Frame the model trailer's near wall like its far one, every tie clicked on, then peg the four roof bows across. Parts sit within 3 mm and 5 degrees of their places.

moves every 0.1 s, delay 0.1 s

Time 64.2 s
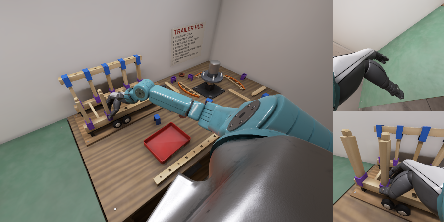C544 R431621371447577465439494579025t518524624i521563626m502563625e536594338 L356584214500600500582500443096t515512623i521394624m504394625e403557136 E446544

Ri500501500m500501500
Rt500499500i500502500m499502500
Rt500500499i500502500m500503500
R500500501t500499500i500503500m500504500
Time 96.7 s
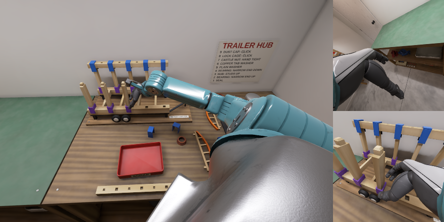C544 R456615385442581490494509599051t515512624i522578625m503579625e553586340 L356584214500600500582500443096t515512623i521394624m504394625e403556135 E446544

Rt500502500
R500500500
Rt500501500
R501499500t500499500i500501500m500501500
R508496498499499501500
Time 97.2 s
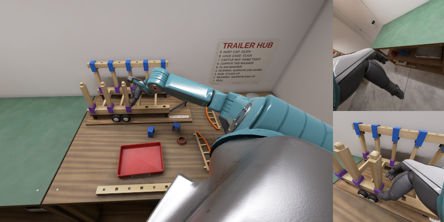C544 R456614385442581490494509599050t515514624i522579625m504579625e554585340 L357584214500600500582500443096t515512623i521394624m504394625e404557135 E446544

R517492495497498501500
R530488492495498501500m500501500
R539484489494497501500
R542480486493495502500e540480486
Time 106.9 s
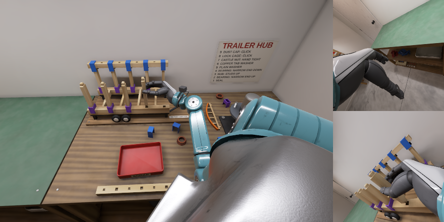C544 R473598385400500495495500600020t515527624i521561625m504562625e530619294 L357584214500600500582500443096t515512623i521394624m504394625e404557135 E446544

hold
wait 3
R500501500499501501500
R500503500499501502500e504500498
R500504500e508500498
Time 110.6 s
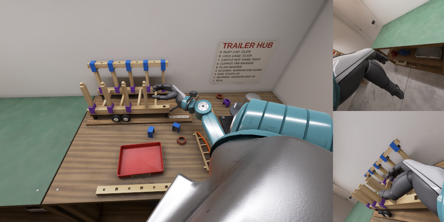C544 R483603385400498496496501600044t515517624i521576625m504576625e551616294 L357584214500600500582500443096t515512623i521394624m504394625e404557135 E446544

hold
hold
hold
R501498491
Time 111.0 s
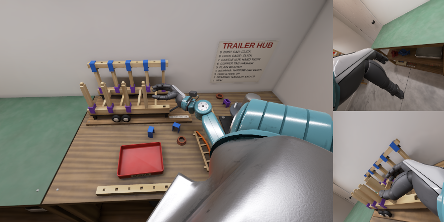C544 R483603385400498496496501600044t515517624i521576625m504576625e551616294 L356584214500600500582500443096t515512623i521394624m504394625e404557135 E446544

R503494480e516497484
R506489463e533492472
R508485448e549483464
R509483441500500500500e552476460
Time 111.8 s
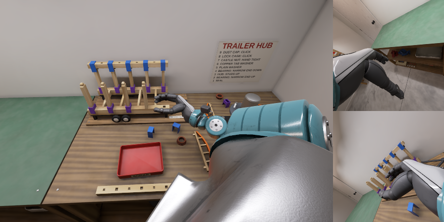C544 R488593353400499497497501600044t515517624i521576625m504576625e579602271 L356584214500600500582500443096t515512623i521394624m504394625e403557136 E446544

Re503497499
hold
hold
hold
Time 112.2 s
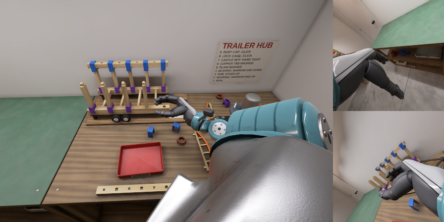C544 R488593351400499496496501600044t515517624i521576625m504576625e580602271 L356584214500600500582500443096t515512623i521394624m504394625e404557135 E446544

hold
hold
B497498500
B489491500
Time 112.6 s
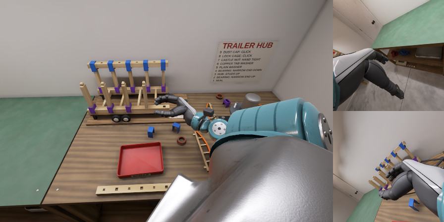C544 R488593351400499496496501600044t515517624i521576625m504576625e580602271 L357584214500600500582500443096t515512623i521394624m504394625e404557135 E446544

B477482500
B467475499
B460469499
B455465499
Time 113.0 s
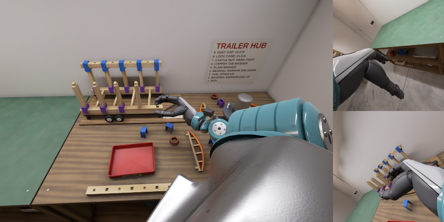C544 R488593351400499496496501600044t515517624i521576625m504576625e583602271 L356584214500600500582500443096t515512623i521394624m504394625e407557136 E446544

B453464499
B455466499
B459469499
B466474499
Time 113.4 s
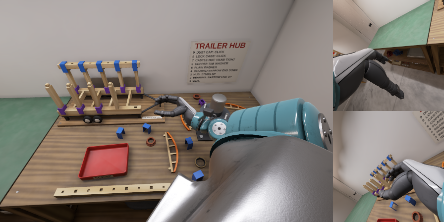C544 R488593351400498496496501600044t515517624i521576625m504576625e579602271 L356584214500600500582500443096t515512623i521394624m504394625e403557135 E446544

B475481500
B486489500
hold
hold
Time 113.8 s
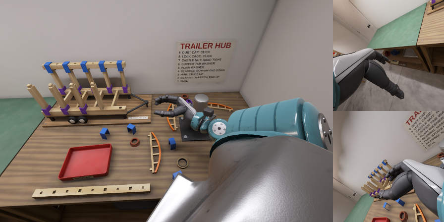C544 R488593351400498496496501600044t515517624i521576625m504576625e579602271 L356584214500600500582500443096t515512623i521394624m504394625e403557135 E446544

hold
hold
hold
hold
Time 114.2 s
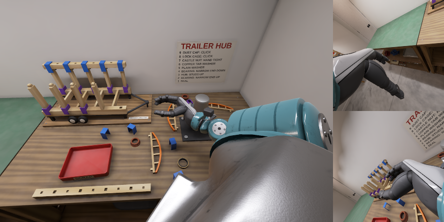C544 R488593351400498496496501600044t515517624i521576625m504576625e580602271 L356584214500600500582500443096t515512623i521394624m504394625e403557135 E446544

hold
R502493505500499496500t500496500i500505500m500505500
R506485512501497492500t500493500i500507500m500508500
R511475523502495485500
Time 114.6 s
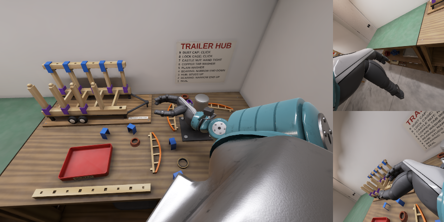C544 R489592352400501496496501600046t515517624i521577625m504577625e582600273 L357584214500600500582500443096t515512623i521394624m504394625e404557136 E446544

R516470532502494479500m500503500
R522479540502493476500
R528494543503493476500
R531506545504493477500
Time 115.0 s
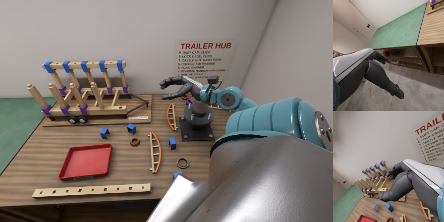C544 R497583366407533486486501599058t515510624i521583625m504583625e593584298 L356584214500600500582500443096t515512623i521394624m504394625e404557135 E446544

R533513545504493478500
R535518544504494480500
R536521543504495482500
R534525541504496484500
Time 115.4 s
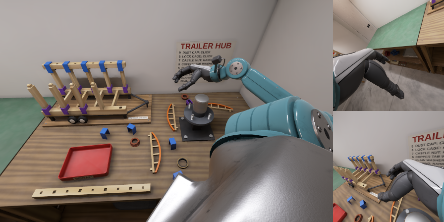C544 R510589383421558481477501597058t515510624i521583625m504583625e593577309 L356584214500600500582500443096t515512623i521394624m504394625e404557135 E446544

R531530538504497485500
R528538533504497487500
R524545528504498490500
R521549525503498491500
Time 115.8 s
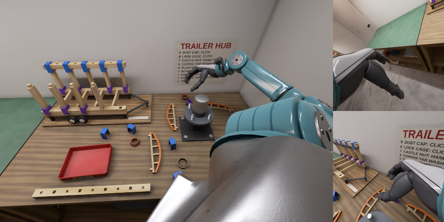C544 R525605400437575480470501595058t515510624i521583625m504583625e588574321 L356584214500600500582500443096t515512623i521394624m504394625e404557135 E446544

R519549522503498492500
R513543516503499494500e487506511
R508537509
R504526504
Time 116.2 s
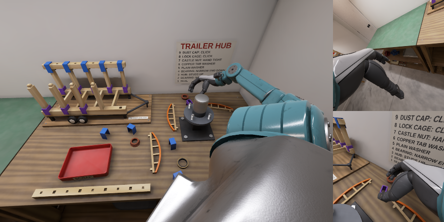C544 R532624408445581481468500595058t515510624i521583625m504583625e582578326 L356584214500600500582500443096t515512623i521394624m504394625e404557135 E446544

R501516502500500499500
R500507500
hold
hold
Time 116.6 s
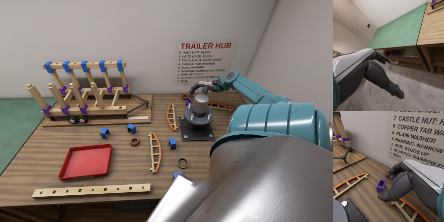C544 R533630409446582481468500595058t515510624i521583625m504583625e580579327 L356584214500600500582500443096t515512623i521394624m504394625e404557135 E446544

R500500500
hold
hold
R498503502500498500500t500506500i500495500m500495500
R495507503500497500500
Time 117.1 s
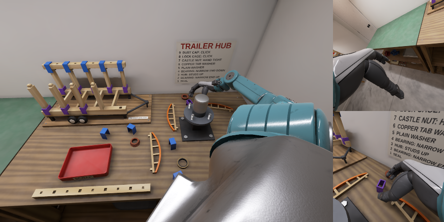C544 R532631410446582481467500594056t515511624i521582625m504582625e579579327 L356584214500600500582500443096t515512623i521394624m504394625e403557135 E446544

R491511503501497500500t500506500i500495500m500495500
R490513501501497500500t500504500i500495500m500495500
R491512499500498500500t500504500i500495500m500495500
R494510498t500504500i500495500m500495500
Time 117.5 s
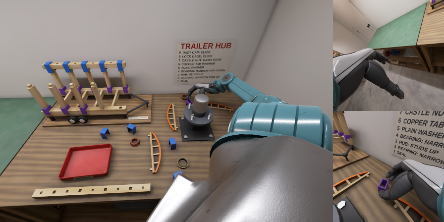C544 R528635410447582479463500593043t515518624i521575625m504575625e575582329 L356584214500600500582500443096t515512623i521394624m504394625e404557135 E446544

R497506499t500504500i500495500m500495500
Rt500504500i500495500m500496500
Rt500504500i500495500m500496500
Rt500504500i500495500m500496500
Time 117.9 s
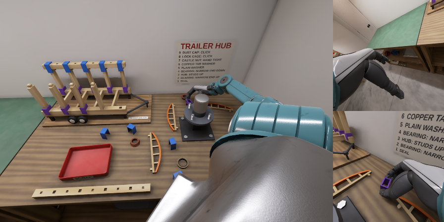C544 R528637410447582479463500593032t515522624i521569625m504570625e574583329 L356584214500600500582500443096t515512623i521394624m504394625e404557135 E446544

Rt500504500i500495500m500496500
Rt500499500i500499500m500496500
Rt500501500i500499500m501500500
Rt501509498i500495498m500499499
Rt501518496i499490497m500497498
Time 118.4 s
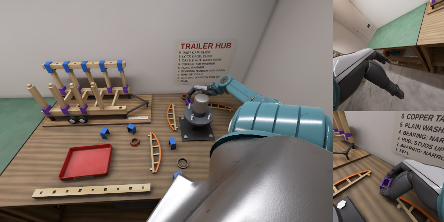C544 R528637410447582479463500593030t515522625i521567626m504567625e574583329 L356584214500600500582500443096t515512623i521394624m504394625e404557135 E446544

Rt502521494i499488496m500494498
hold
Rt502519495i500487496m500494498
R500499500
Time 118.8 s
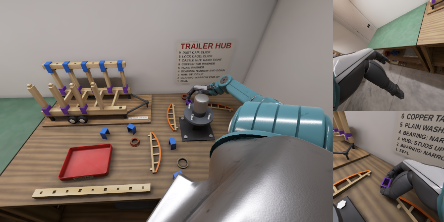C544 R528637410447582479463500593026t515525624i521566625m504567625e574583329 L356584214500600500582500443096t515512623i521394624m504394625e404557135 E446544

R500493500
R499485500
R496474500499499500500
R490465501497499500500
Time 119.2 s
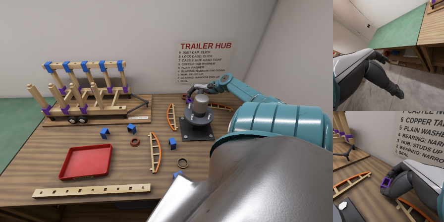C544 R527633410447582479463500593026t515525624i521566625m504567625e577580329 L356584214500600500582500443096t515512623i521394624m504394625e404557135 E446544

R475461504494498500500e500475516
R462463506491497501500e490471525
R458469507491497501500
R461474506491497500500
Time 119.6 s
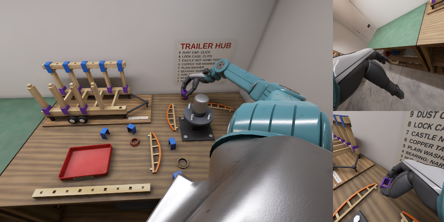C544 R515617411447579469460509591026t515525624i521566625m504567625e574569338 L356584214500600500582500443096t515512623i521394624m504394625e404557135 E446544

R463476505492498500500
R462476503493498499500
R460476501493498499500
R456474500494499498500e465506515
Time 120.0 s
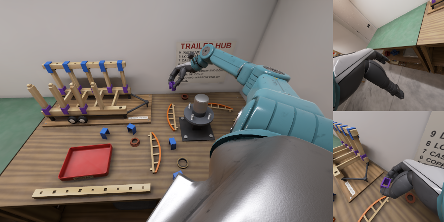C544 R501608412449576459457519588026t515525624i521566625m504567625e566564345 L356584214500600500582500443096t515512623i521394624m504394625e403557135 E446544

R448471498495500496500
R442469496496500495500
R441467494497501495500
R441468491499502496500
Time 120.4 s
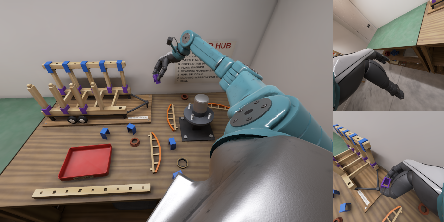C544 R477595410455575452458530586026t515525624i521566625m504567625e544564352 L356584214500600500582500443096t515512623i521394624m504394625e404557135 E446544

R442470485502505496500
R442473479506507497500
R443475475508509497500
R444477473509510499500
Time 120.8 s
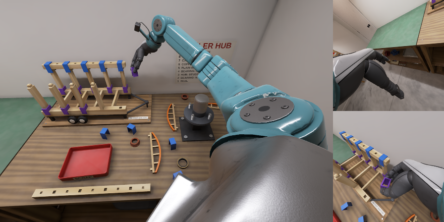C544 R453583403456580459467528590026t515525624i521566625m504567625e531563353 L356584214500600500582500443096t515512623i521394624m504394625e403557135 E446544

R445480469511511501500
R448484466512513503500
R452488463514514505500
R461495466513513507500
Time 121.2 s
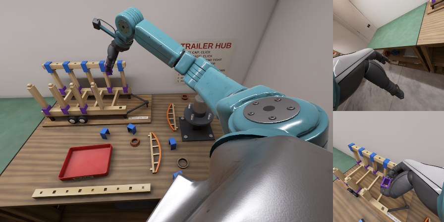C544 R430575390449584482484512598026t515525624i521566625m504567625e519565352 L356584214500600500582500443096t515512623i521394624m504394625e404557135 E446544

R474505476509509506500
R486511488505505503500
R495512496
R499509499
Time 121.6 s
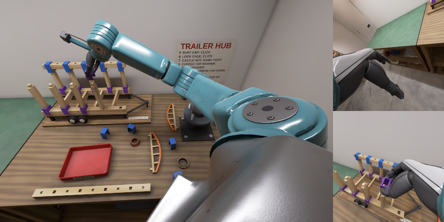C544 R420577382443582498495499600026t515525624i521566625m504567625e515570349 L356584214500600500582500443096t515512623i521394624m504394625e404557135 E446544

hold
hold
hold
hold
hold
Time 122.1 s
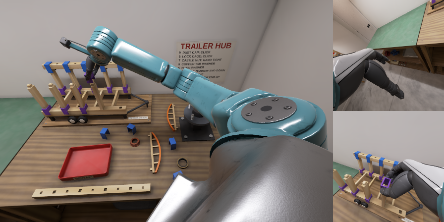C544 R420579382443582498495499600026t515525624i521566625m504567625e515570349 L356584214500600500582500443096t515512623i521394624m504394625e404557135 E446544

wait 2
R500501500500501500500
R500502500500502500500
R500503500500502499500
R500504500e500498501
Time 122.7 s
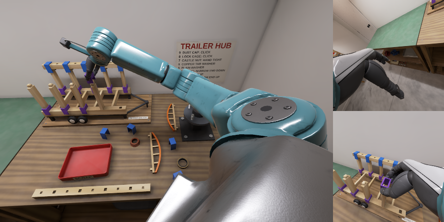C544 R420579382443582499497499600026t515525624i521566625m504567625e515571349 L356584214500600500582500443096t515512623i521394624m504394625e404557135 E446544

R500505500
R500506500
R500506500
R500506500
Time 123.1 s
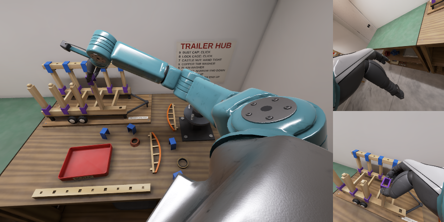C544 R420582382443582499497499600026t515525624i521566625m504567625e515571349 L356584214500600500582500443096t515512623i521394624m504394625e404557135 E446544

R500505500
R500505500
R500506500
R500506500
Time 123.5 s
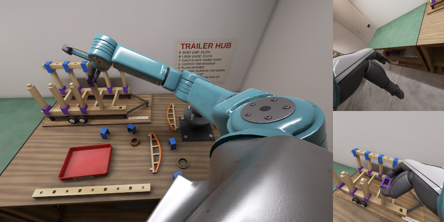C544 R420584382443582499497499600026t515525624i521566625m504567625e516572349 L356584214500600500582500443096t515512623i521394624m504394625e404557135 E446544

R500505500
hold
hold
hold
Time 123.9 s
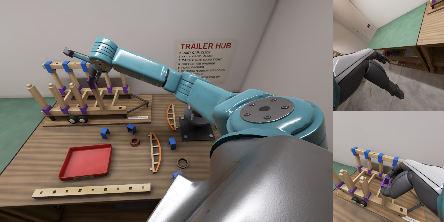C544 R420585382443582499497499600026t515525624i521566625m504567625e516573349 L356584214500600500582500443096t515512623i521394624m504394625e404557135 E446544

R500503500
R500508500
R500515500
R500522499499500501500
R500533499
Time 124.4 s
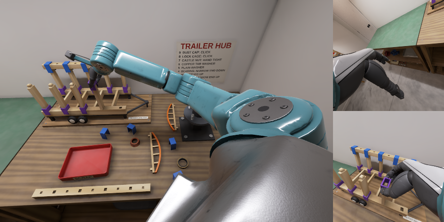C544 R420590382443582499497499600026t515525624i521566625m504567625e517575348 L356584214500600500582500443096t515512623i521394624m504394625e404557135 E446544

R500541500500500500500
R500545500e506514493
R500544500e505513493
R500537500e503512494
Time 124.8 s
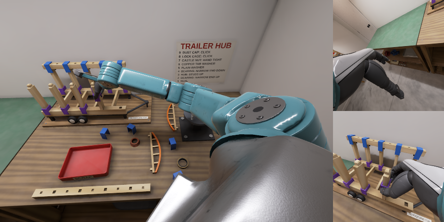C544 R420605382443582499497500600026t515525624i521566625m504567625e519580346 L356584214500600500582500443096t515512623i521394624m504394625e404557135 E446544

R500530499
R500521500
R500513500
R501506500
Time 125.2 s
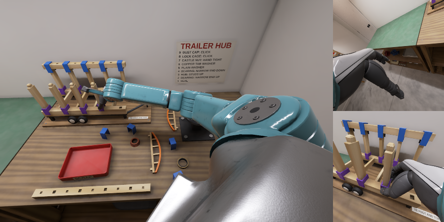C544 R420618382443582499497499600026t515525624i521566625m504567625e520585343 L357584214500600500582500443096t515512623i521394624m504394625e404556135 E446544

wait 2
R500500500
hold
R500501500t504531488i499479492m501489496
R499503500t507546477i498468486m501483493
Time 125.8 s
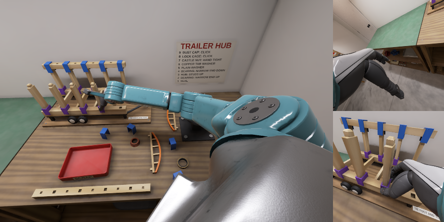C544 R420620382443582499497499600026t515525624i521566625m504567625e520585343 L356584214500600500582500443096t515512623i521394624m504394625e404557135 E446544

R499505500t507549473i498467484m501482492
R500506500i498466484m500481492
R500507500t507549473
R500509500
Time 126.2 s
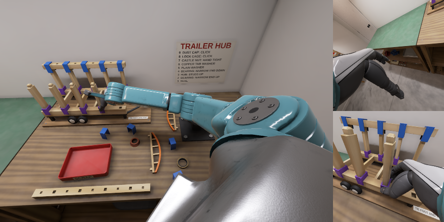C544 R420621382443582499497499600024t515527624i521566625m504566625e520586343 L356584214500600500582500443096t515512623i521394624m504394625e403557136 E446544

R500512500m501482492
R500514500
R500516500
R500519500
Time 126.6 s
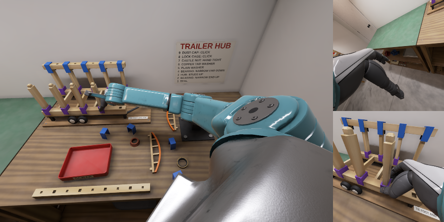C544 R419621382442581500497498600024t517527624i521566625m504566624e520586343 L356584214500600500582500443096t515512623i521394624m504394625e403557136 E446544

R500521500499501498500
R500523500
R499525500
R499527500
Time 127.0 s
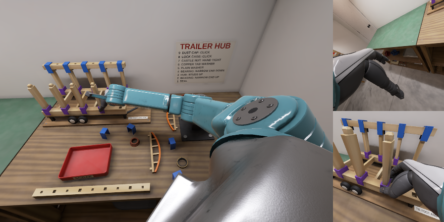C544 R419621383441581500497497600024t517526624i521566625m504566624e520587343 L356584214500600500582500443096t515512623i521394624m504394625e403557136 E446544

R498502502499500499500
R498502501499500498500
hold
hold
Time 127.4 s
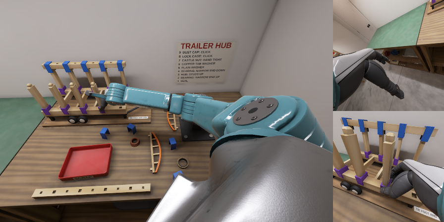C544 R420621382442581500496498600024t516526624i520565625m503565624e520587342 L356584214500600500582500443096t515512623i521394624m504394625e403557136 E446544

hold
L499501501
R499503500499501499500t504539483i500474489m501487495
R499503500499501498500t501515497i500491498m500496499
R498502500t499500500i499500500m500501500
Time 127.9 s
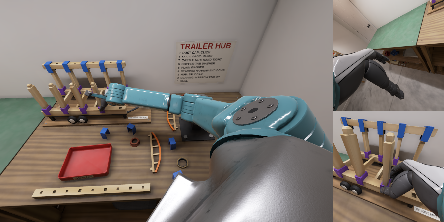C544 R420621382443582500498499600025t518525624i526565625m504565624e520586342 L356584214500600500582500443096t515512623i521394624m504394625e403557136 E446544

Rt498500500i495502500
R498502499t499499500i499502500m500502500
Ri499502500m500502500
R500500499t500495499i499506500m500506500
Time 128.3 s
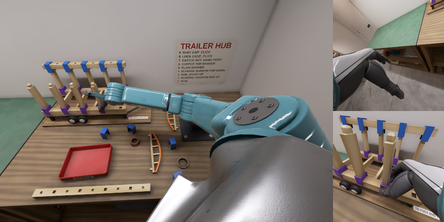C544 R420621382443582499498499600030t516523625i522567625m504567625e520586342 L357584214500600500582500443096t515512623i521394624m504394625e404557135 E446544

R505493499t499490499i498513499m500512500
R511486500t499491500i499511500
R513482501t499495500i500506500m500506500
R512483501
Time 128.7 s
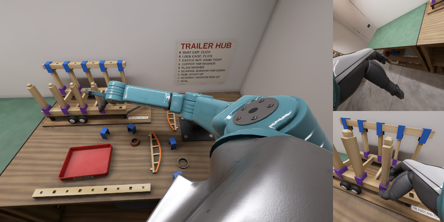C544 R423617382443582500497499600050t515514624i520579625m503579625e523585344 L357584214500600500582500443096t515512623i521394624m504394625e404556135 E446544

R507489500
hold
R501500500t500501500
hold
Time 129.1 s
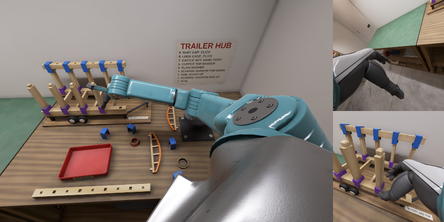C544 R425614382443582499497499600051t515514624i521580625m503579625e525584344 L356584214500600500582500443096t515512623i521394624m504394625e404556135 E446544

R501500499
R504500492
R509499482
R517499467e519501500
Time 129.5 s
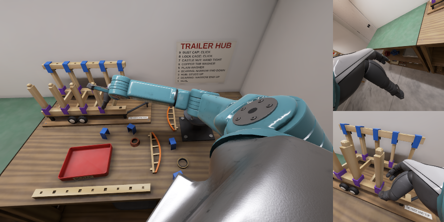C544 R427613380443582499497499600050t515515624i521580625m503579625e528584344 L357584214500600500582500443096t515512623i521394624m504394625e404556135 E446544

R523499454e525502499
R527499447e525503497
R526498448
R520498460
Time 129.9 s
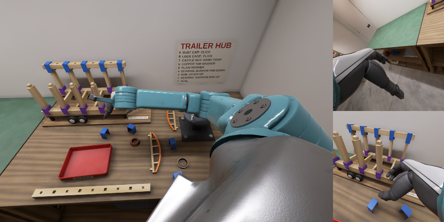C544 R436613360443582500498498600050t515515624i521580625m503579625e538586343 L356584214500600500582500443096t515512623i521394624m504394625e404556135 E446544

R513500474
R506501488
hold
hold
